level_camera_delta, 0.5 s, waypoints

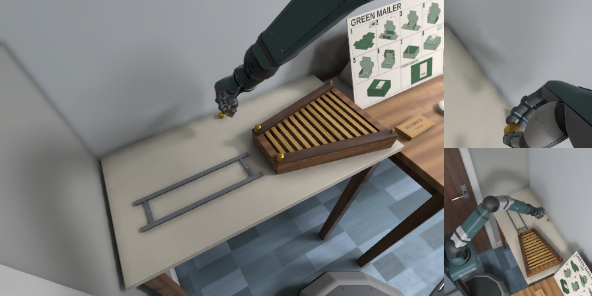R -24 500 545, 0 100 0, -61 0 79, 9, tips 15 34 124, 25 58 126, 6 58 125. Base. Camera 594, -7 78 63, 100 9 0

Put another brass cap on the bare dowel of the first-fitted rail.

R579485534499516500491t502514496i498492497m500495498 B500500500
